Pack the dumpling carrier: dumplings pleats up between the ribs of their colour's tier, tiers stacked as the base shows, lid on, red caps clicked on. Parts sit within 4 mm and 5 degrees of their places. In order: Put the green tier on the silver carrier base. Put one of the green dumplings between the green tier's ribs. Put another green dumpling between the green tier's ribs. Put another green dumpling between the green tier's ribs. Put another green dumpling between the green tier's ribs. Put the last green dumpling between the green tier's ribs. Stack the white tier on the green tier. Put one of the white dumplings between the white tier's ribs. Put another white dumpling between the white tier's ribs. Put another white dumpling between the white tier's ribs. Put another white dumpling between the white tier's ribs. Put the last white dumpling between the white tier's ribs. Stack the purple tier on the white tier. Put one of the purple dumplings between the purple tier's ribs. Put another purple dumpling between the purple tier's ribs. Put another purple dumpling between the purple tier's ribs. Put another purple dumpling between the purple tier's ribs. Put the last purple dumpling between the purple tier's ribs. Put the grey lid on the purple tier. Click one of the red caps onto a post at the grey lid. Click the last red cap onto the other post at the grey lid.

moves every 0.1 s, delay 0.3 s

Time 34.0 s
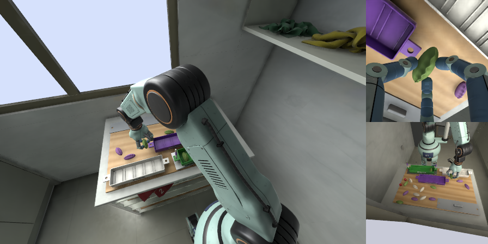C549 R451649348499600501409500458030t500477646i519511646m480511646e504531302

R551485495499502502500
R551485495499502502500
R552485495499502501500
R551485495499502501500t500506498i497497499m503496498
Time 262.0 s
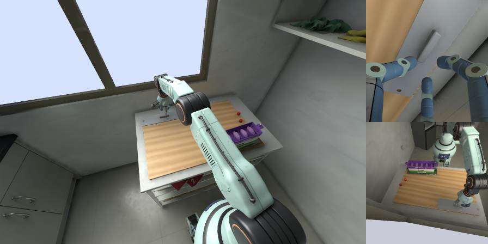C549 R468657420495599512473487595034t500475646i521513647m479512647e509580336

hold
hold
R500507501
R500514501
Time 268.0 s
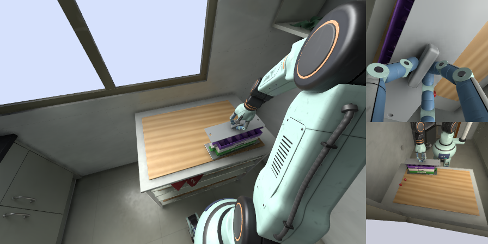C549 R579632363493599513468486594009t500478647i507505646m494505647e558513294

Rm512490491
hold
hold
R499499501498500499500
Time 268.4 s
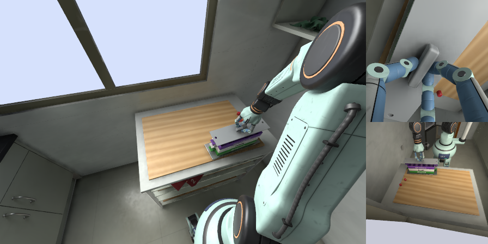C549 R582634361492599513467486593009t500478647i507505646m494505647e560514295

R499500501497500499500
R500500502495500499500
R500500502494500499500
R500500501495500499500
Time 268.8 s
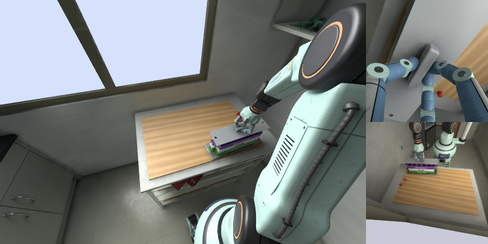C549 R582634361493599510467488594009t500478647i507505646m494505646e560514296

R500500501497500499500
hold
hold
hold
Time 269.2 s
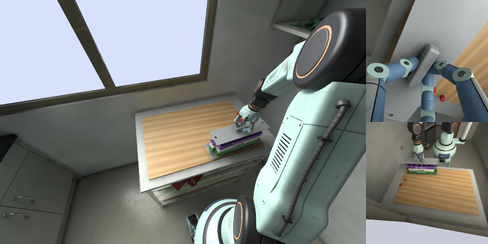C549 R582634362495600503467495594009t500478647i506505646m494505646e560516299

R499503500
R499506500499499499500
R500507500
R500507500500500500500
R500508500
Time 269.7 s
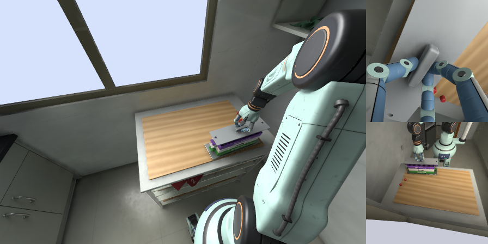C549 R582634362495600503467495594009t500478647i506505646m494505646e560516299

R500507500
R500504500
hold
hold
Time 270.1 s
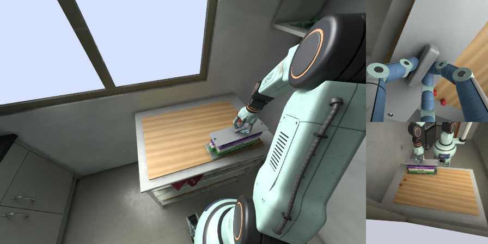C549 R582638362495600502467496594009t500478647i506505646m494505646e561518302

hold
R500502500
R500504500
R500505500
R500504500t500510496i491493494m509492494
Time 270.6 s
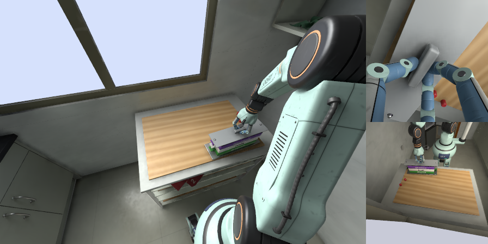C549 R582639362495600502467496594009t500478647i506505646m494505646e561518302

R500503500t500503499i497498498m503497498
Rt500499500i501501500m499501500
Rt500497500i503502500m497502500
Rt500496500i504502500m496502500
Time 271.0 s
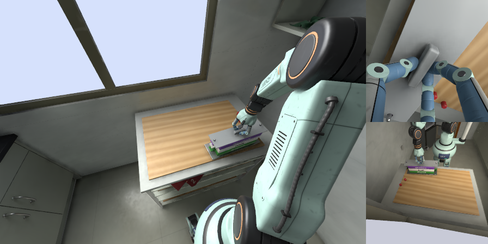C549 R582641362495600502467496594010t500477647i507505646m494505647e561518303

Rt500493499i514507500m485507499
Rt500496499i512506500m487506499
Rt500502499i509504500m490504500
Rt500506500
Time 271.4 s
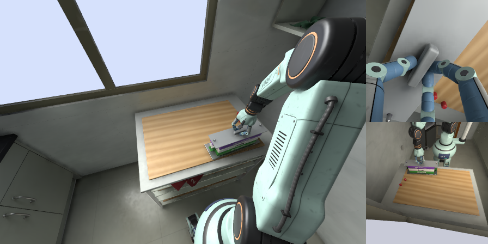C549 R582641362495600502467496594020t500472647i511508646m489508647e561519303

Ri501500501m499500501
hold
hold
Rt500501500
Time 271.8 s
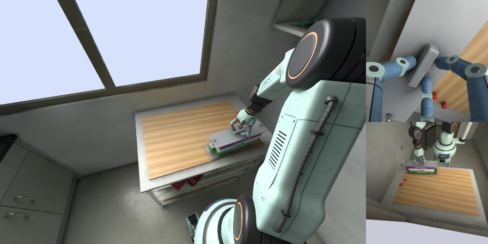C549 R582641362495600502467496594032t500475647i520512646m479512646e561519303

hold
R500499500
R500494500
R500487500
R502480503500501500500
R504478507500503499500t500497500i503501500m497502500
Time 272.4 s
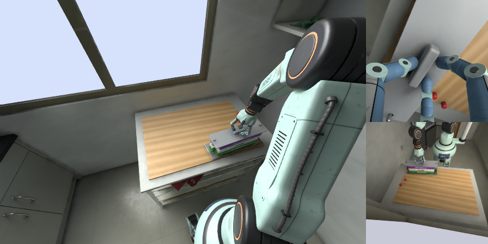C549 R582640362495600502467496594031t500476647i520512647m480512647e561518302

R510485517499507499500
R516496527499511500500
R521508536499515500500i501501500
R524515540499517499500
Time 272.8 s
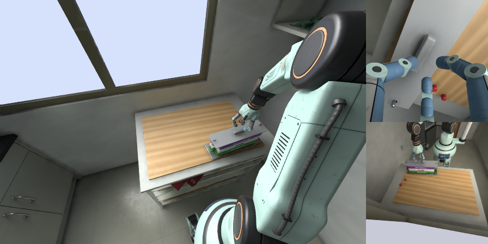C549 R584632366496600502472497596035t500474647i522512647m478513647e561517301

R524518540499517499500
R524518540500517499500
R524518540500517498500
R524520541500517498500
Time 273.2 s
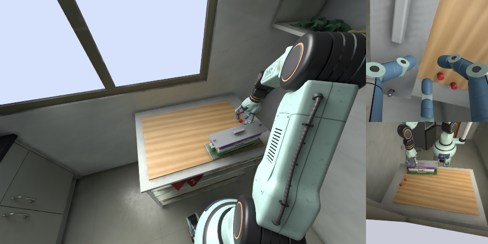C549 R594637382497600501495499600037t500473647i523513647m477513647e567528314

R523523539500516499500
R522527536500515499500
R517531528500512499500
R511532520501508499500
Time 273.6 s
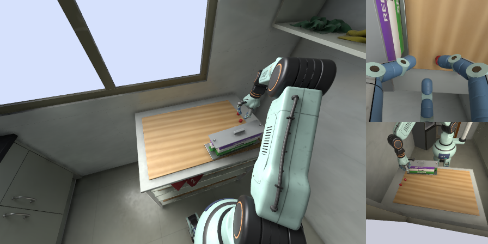C549 R605645399499600500520501598037t500473647i523513647m477513647e574545327

R506526510501504499500
R502518504
R500509501
hold
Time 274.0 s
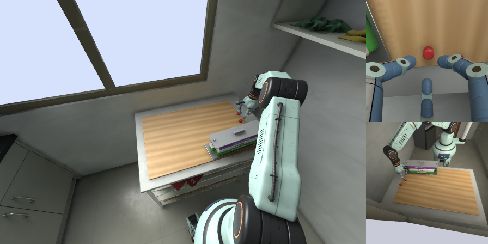C549 R610657408500600499533501594037t500473647i523513647m477514647e578559334

hold
hold
R500506500
R500514500
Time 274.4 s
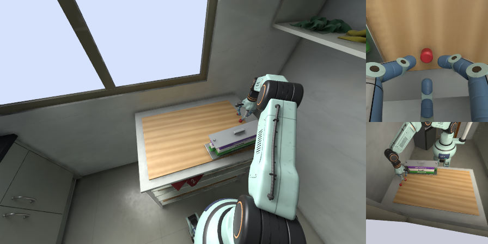C549 R610660408500600500533500594037t500473647i523513647m477514647e579563336

R500521499
R500523499
R500518500
R500512500
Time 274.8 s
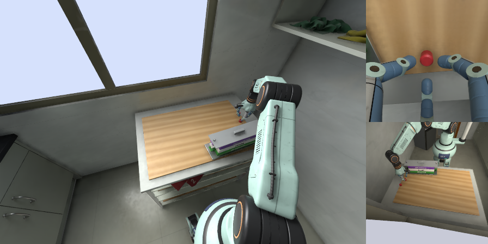C549 R610666408500600500533500594037t500473647i523513647m477514647e579566337

R500505500
R500502500
hold
Rt500506500i495497500m505497500
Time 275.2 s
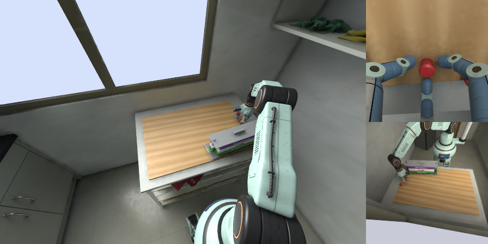C549 R610671408500600500533500594037t500473647i523513647m477514647e580569338

hold
Rt500506500i495497500m505497500
Rt500506500i495497500m505497500
Rt500506500i495497500m505497500
Rt500506500i495497500m505497500
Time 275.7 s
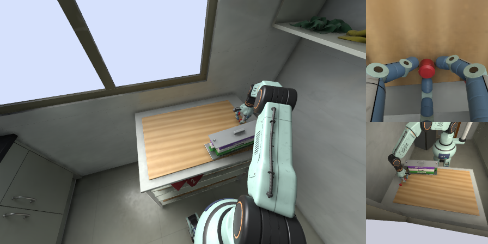C549 R610671408500600500533500594027t500479647i519511647m481511647e580569338

Rt500501499i498499499m502499499
Rt500504498i494497497m506497497
Rt500507496i490494494m510494494
Rt500510495i488493493m512493493
Rt500509496m511493494
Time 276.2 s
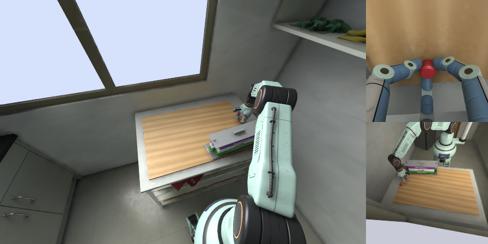C549 R610671408500600500533500594021t500483647i516509648m484509647e580569338

hold
hold
R500494500i489494495m511494495
R500486499500501500500
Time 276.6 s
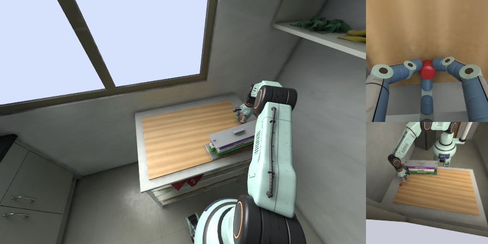C549 R610671408500600500533500594018t500484646i515508646m485509646e580569338

R501474497
R502464493500502500500
R504457484500505500500
R506455476500507500500
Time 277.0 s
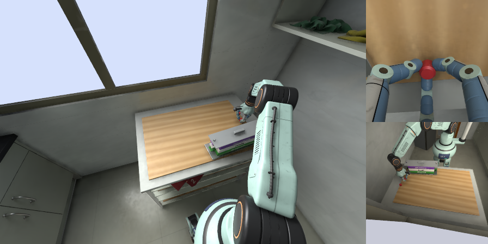C549 R610667408500600500534500594018t500484646i515508647m485509646e579565336

R509457467500509500500
R510462462499511500500
R511464459499512500500
R510467459499512500500
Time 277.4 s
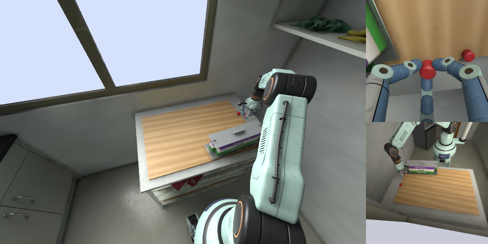C549 R612649400501600501541499591018t500484646i515508647m485509646e578547327

R510472461499512500500
R509480466499510500500
R506492476500507500500
R503502487500504500500
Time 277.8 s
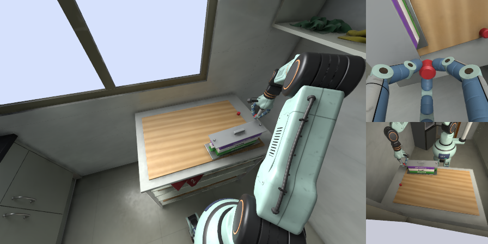C549 R616636384501600500555499584018t500484646i515508647m485509646e577534317

R502504495
R501502499
R500500500499500500500
hold
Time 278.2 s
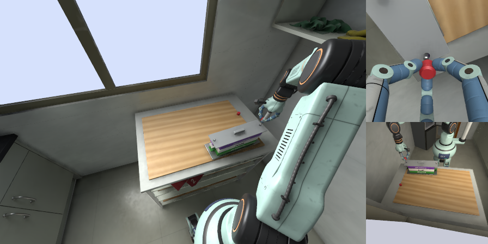C549 R619631373501600501564499577018t500484646i515508647m485509646e577527310

hold
R500507500
R500514500
R500515501
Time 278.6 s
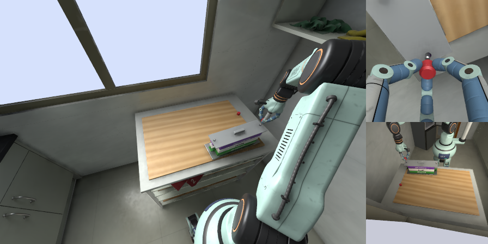C549 R619631373501600500564500577018t500484646i515508647m485509646e577527310

R500513501
R500512500
R500510500
R500506500
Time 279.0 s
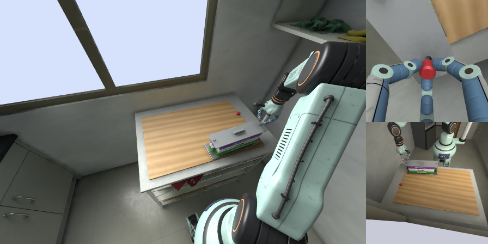C549 R619636373501600500564500577018t500484646i515508647m485509646e577529311

hold
hold
R500503500t500512494i486492492m515492492
R500507500t500520489i475486483m525486483
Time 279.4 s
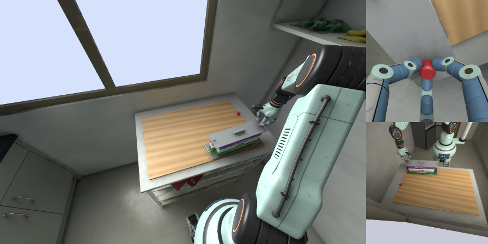C549 R619640373501600500564500577018t500484646i515508647m484509646e578530313

R500509500t500528483i467481473m534481473
R500511500t500527483i467481473
R500514500
R500516500
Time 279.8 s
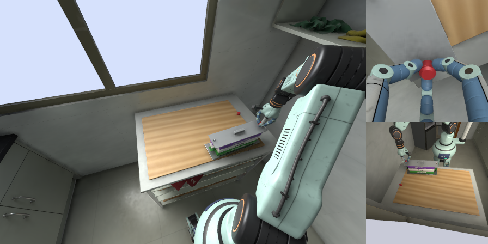C549 R619641373501600500564499577017t500485646i514508646m485508646e579531313

R500516500
R500515501499500501500
hold
hold
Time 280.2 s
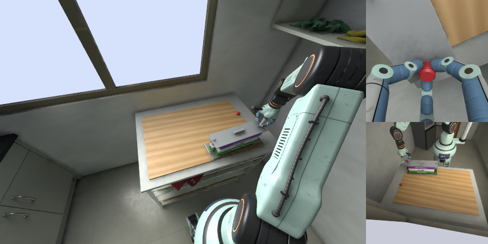C549 R619642374502600501564499577015t500485645i513507644m485508645e579531314

R500509500
R500503500
R500501501
R500499501
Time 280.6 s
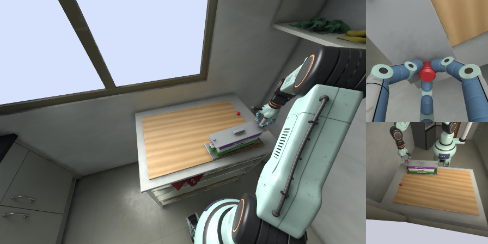C549 R619642374501600500564499577015t500485645i513507644m485509645e579531314

R500499500
R500499500
hold
hold
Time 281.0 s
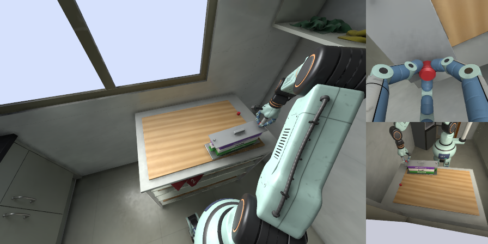C549 R619641373501600500564500577016t500485645i514507645m485509646e578531313

Rt500514493i481490489m519489489
Rt500499500i499500500m501500500
Rt500498500i502501500m498501500
Rt500496500i503502500m497502500
Rt500495500i505503500m496503500
Rt500493500i505504500m495503500
Rt500495500m497502500
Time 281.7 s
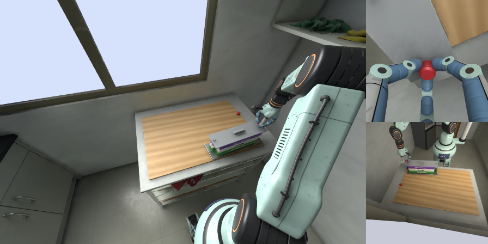C549 R619641373501600500564500577021t500482646i516508646m483510646e578531313

hold
R500496500t500499501i501501501
R500489500
R500483503500501500500
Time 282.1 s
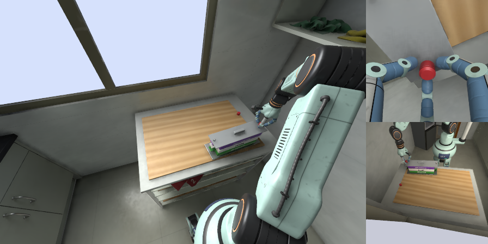C549 R619641373501600500564500577032t500476646i521512646m479513646e578531313

R499480508500503500500
R497488517501506500500t500498500i502501500m498501500
R496501530502511499500
R495514540502515499500
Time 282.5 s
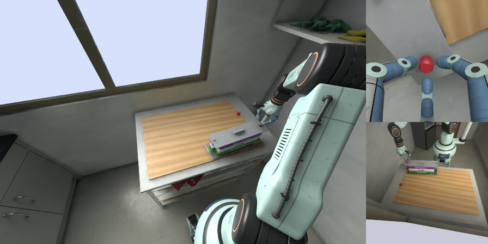C549 R619634374501600500566500576034t500475647i521512647m479513646e577529312

R494523545502517500500
R493527546503517500500
R493528546503517500500
R493528546503517500500
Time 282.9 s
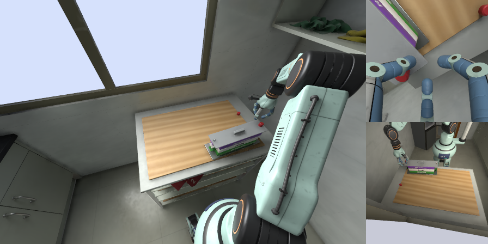C549 R617639390501600502579498561037t500473647i523513647m477514646e578539321

R493529547504517500500
R494528545504517500500
R495526542504516500500
R495521534503513500500
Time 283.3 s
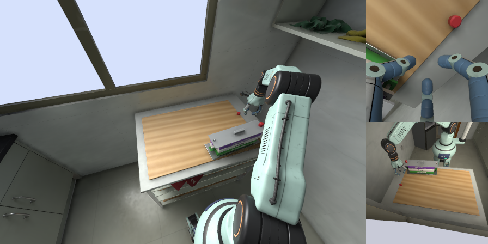C549 R614651411502600505592496538038t500473647i523513647m477514646e579558333

R497515524502509500500
R499508514502505500500
hold
hold
